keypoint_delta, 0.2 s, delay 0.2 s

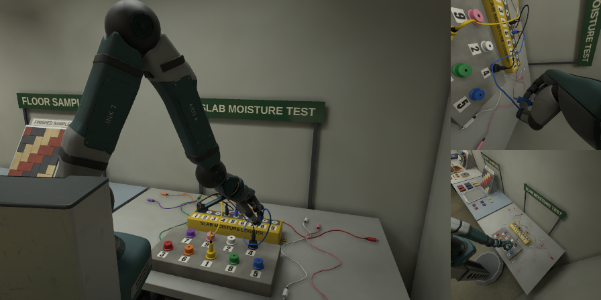R 106 406 757, 60 79 -16, 25 1 97, 2, tips 18 34 107, 18 56 110, 6 46 62. Base. Camera 597, 0 25 97, 100 0 0

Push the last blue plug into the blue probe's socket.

R495591494516490511513489502t503527480i506475478m500500500 B500500500
